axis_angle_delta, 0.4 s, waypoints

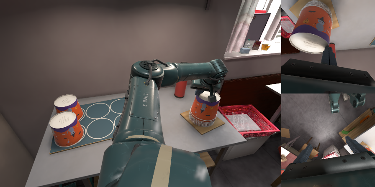R 318 -269 1005, 0 0 -100, 0 100 0, 110. L 669 113 838, 51 12 -85, -8 99 9, 0. Base. Camera 7 215 1259, 79 23 -57, 28 -96 0

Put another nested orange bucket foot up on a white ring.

right position: 0.0 0.0 0.0
left position: -0.2 0.7 11.7; rotation: -0.06 0.05 1.00 1.0; gripper: 0.4
base: 0.0 0.0 0.0
